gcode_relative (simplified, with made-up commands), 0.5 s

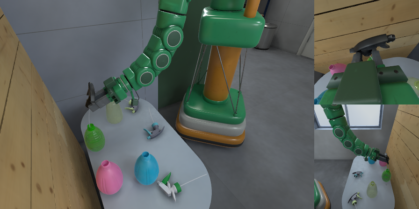R 478 696 237, 69 62 -38, 67 -75 0, 31. Camera 113 1118 619, 22 -77 -60, -96 -27 0

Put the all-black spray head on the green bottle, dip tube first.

G91 G1 X14.6 Y0.4 Z-66.6 A0.0 B0.0 C0.0 S0.3
